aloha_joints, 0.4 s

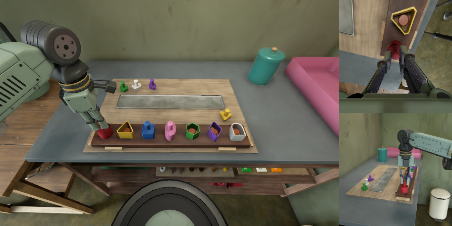R joints -102 104 68 123 66 100 50, 514 221 922, 0 0 -100, -97 -25 0, 17. Torso joints 571. Base. Head 0 50. Camera 233 0 1297, 65 0 -76, 0 -100 0
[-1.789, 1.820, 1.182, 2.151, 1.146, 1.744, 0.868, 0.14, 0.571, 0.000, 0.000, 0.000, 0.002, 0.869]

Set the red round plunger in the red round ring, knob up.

[-1.789, 1.819, 1.184, 2.153, 1.149, 1.742, 0.867, 0.27, 0.571, 0.000, 0.000, 0.000, 0.003, 0.868]
